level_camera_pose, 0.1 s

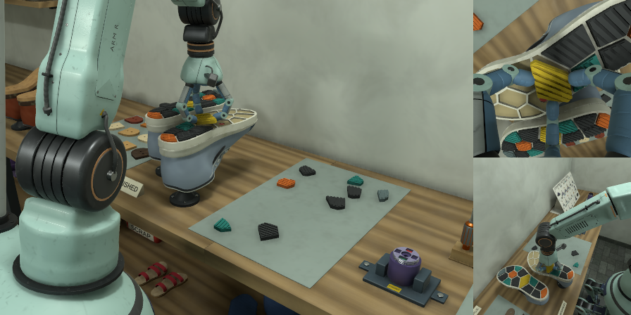R -80 367 1035, 0 100 0, -98 0 19, 44, tips 0 -31 134, 27 14 133, -23 14 132. Base. Camera 542, 0 41 91, 100 0 0
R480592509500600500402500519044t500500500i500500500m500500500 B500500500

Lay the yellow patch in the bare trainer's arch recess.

R480593509500600500402500519029t500506497i489494494m507498497
